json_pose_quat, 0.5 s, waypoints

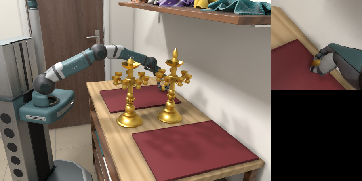R 666 470 26, 1 0 -100, 80 60 1, 21, tips 16 28 124, 21 64 125, 4 65 126. Base. Camera 743 -1002 619, -17 91 -39, 98 19 3
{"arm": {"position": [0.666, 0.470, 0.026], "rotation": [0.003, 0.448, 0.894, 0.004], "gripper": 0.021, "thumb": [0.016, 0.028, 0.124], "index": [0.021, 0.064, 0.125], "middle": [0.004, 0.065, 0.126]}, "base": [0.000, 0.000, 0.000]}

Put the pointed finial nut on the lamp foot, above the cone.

{"arm": {"position": [0.658, 0.427, 0.090], "rotation": [0.003, 0.465, 0.886, 0.004], "gripper": 0.007, "thumb": [0.016, 0.040, 0.121], "index": [0.020, 0.057, 0.123], "middle": [0.004, 0.059, 0.124]}}
